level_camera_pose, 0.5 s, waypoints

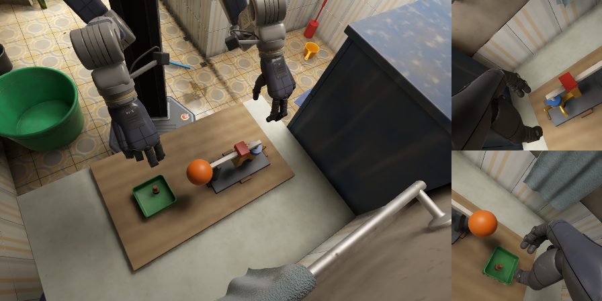R -99 534 265, 0 100 0, 53 0 -85, 34, tips 15 22 125, 24 72 125, 6 71 126, -10 40 66, -21 39 59. L 184 525 413, 0 100 0, -52 0 85, 61, tips 15 -9 125, 24 -84 125, 7 -85 125, -10 -40 66, -22 -40 59. Base. Camera 783, 13 88 45, 99 -15 0
R475634316500600500553500415034t500500500i500500500m500500500r500500500l500500500 L546631353500600500448500585061t500500500i500500500m500500500r500500500l500500500 B500500500

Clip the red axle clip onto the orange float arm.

done
